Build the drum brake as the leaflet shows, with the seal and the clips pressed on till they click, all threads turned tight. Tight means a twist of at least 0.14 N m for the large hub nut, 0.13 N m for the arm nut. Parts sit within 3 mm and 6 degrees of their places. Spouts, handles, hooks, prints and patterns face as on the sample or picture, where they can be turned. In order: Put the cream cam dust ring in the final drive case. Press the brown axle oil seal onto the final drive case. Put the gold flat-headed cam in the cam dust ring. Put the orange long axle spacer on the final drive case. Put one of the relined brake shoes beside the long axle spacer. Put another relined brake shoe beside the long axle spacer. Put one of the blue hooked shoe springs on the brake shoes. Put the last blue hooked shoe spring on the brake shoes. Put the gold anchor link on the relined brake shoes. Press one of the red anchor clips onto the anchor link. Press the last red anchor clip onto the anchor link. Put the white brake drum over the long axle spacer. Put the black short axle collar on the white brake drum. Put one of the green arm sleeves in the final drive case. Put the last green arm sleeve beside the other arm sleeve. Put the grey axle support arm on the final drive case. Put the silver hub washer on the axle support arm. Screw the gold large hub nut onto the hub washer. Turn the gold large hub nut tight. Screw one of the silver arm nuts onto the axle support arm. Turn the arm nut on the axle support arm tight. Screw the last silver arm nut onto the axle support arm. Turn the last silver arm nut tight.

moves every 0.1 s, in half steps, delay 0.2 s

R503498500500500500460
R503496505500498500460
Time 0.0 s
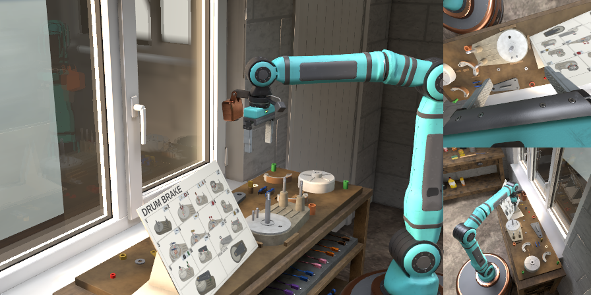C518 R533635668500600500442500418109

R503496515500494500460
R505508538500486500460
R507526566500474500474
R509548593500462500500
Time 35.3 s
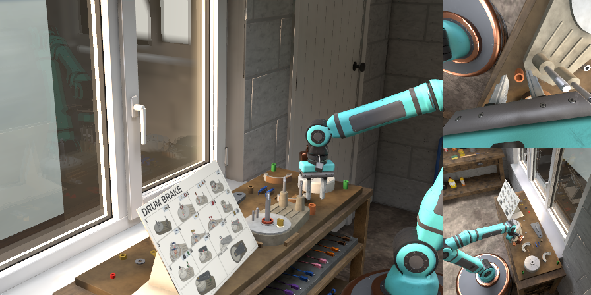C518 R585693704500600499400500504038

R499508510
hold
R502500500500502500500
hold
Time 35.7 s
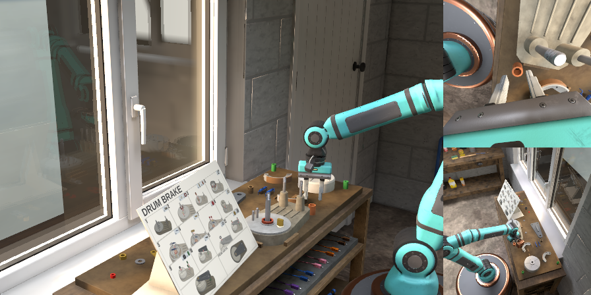C518 R584695707500600500402500519038

R502498500
hold
R500506500
R500518498
R500534498
R499542496
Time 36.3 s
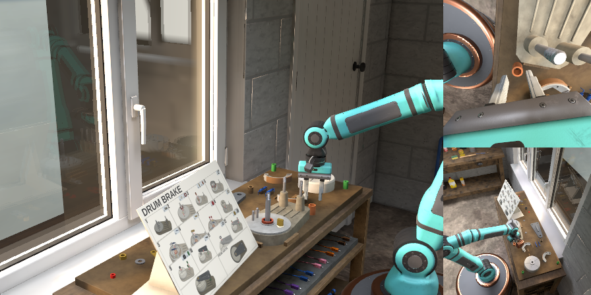C518 R584695707500600500402500519038

R500538498
R502530498
hold
hold
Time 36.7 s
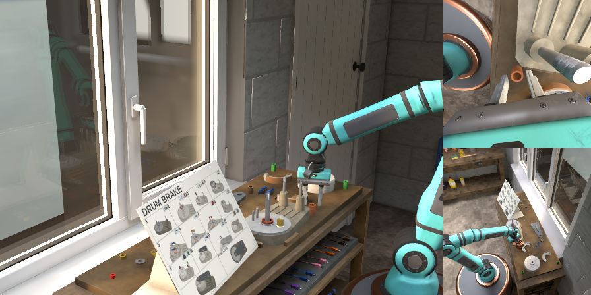C518 R584702707500600500402500519038

hold
hold
R500498500500500500462
hold
hold
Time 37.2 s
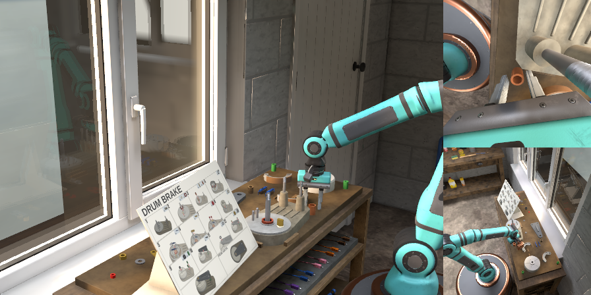C518 R584703707500600500402500519038

hold
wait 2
R502474498
R501448494
R501418475500506500500
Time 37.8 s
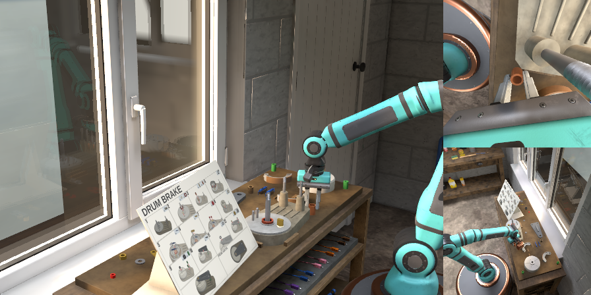C518 R584703707500600500402500519025

R498402449500512500500
R492400418500520500500
R483410395500526500500
R468422380498532500500
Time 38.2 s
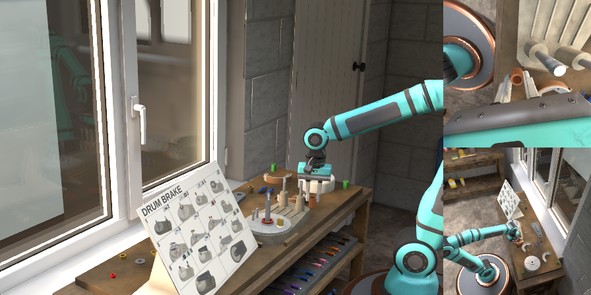C518 R584691703500600500403500523025

R453432374498536501500
R433436379498540501500
R413438390498542501500
R395438407497542499500
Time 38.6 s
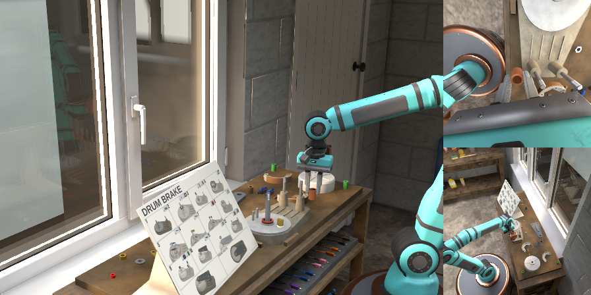C518 R577678682500600501409499542025

R381440426497542499500
R369444447497540499500
R366450464498538501500
R381468481498532501500
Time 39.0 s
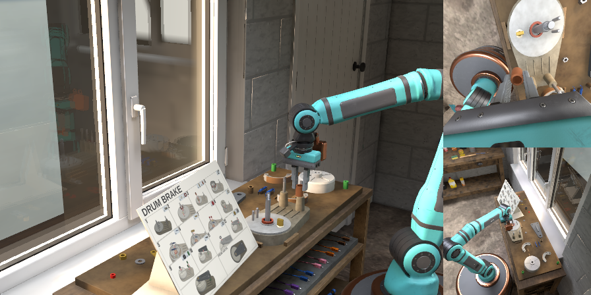C518 R562669670500600500419500559025

R407486491498524501500
R444498496
hold
hold
